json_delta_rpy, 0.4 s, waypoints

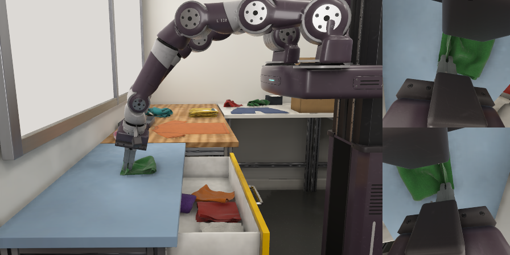R 596 -70 827, 16 24 -96, 97 12 19, 2. L 587 12 825, 23 -22 -95, -97 -12 -20, 4. Base. Camera 376 994 1136, 1 -98 -19, -100 -1 -1

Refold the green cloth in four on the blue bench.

{"right": {"position": {"x": 1.8, "y": -1.1, "z": -0.7}, "rotation": {"roll": 0.2, "pitch": -0.3, "yaw": 0.0}, "grip": 0.00}, "left": {"position": {"x": 0.3, "y": 0.2, "z": -0.5}, "rotation": {"roll": -0.5, "pitch": 0.4, "yaw": 0.1}, "grip": 0.05}, "base": {"forward": -0.1, "left": 0.0, "turn_left": 0.0}}
